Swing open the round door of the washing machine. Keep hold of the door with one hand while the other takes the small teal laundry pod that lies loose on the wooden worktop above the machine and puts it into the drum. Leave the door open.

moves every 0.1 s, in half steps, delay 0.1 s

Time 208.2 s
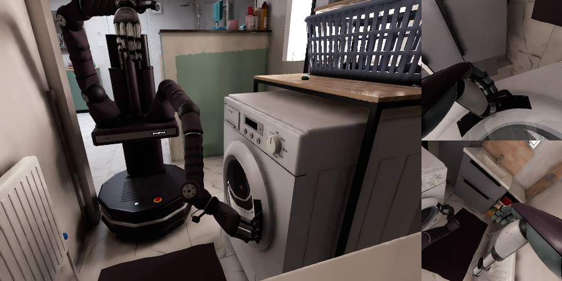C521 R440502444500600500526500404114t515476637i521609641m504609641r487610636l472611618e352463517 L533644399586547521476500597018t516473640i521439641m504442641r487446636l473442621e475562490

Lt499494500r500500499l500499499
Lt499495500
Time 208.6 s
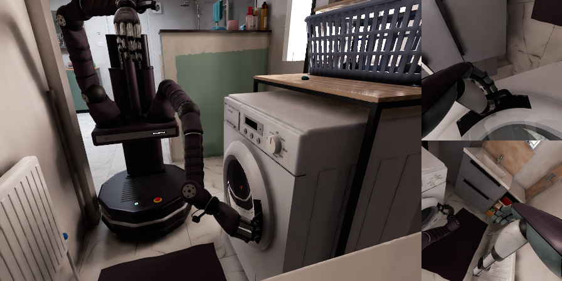C521 R440502444500600500527500404114t515476637i521609641m504609641r487610636l472611618e352463517 L533644400586547521476500597012t515467640i521439641m504441640r487446636l473441620e475562490

Lt500495500
R496500504t500506502i500493500m500493500r500493500l501495503 L497498500t501493497i500505498m500502499
R486510512500494494500t500511502i500488500m500488500r500488500l501490503 L487498499500502500500t502482493i499511496m500506498r501502499
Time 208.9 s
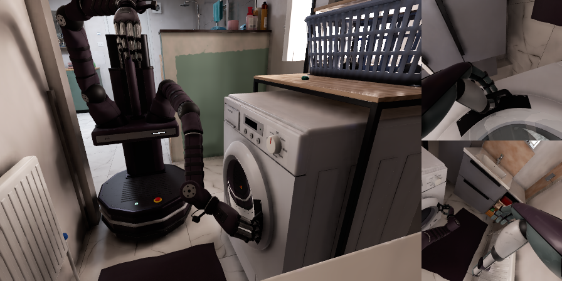C521 R440502444500600500527500404114t515476637i521609641m504609641r487610636l472611618e352463517 L533644400586547521476500597010t515465640i521439641m504441640r487446636l472441620e475562490

R472520520501490487500i500488500m500488500r500488500l500490502 L473498496500504500500t503472487i499517494m500509497r501503499l500502500
R455532529501484482500t500513500i500488500m500488500r500488500l500488500 L453496494500508500500t503472487m500508497e497488497
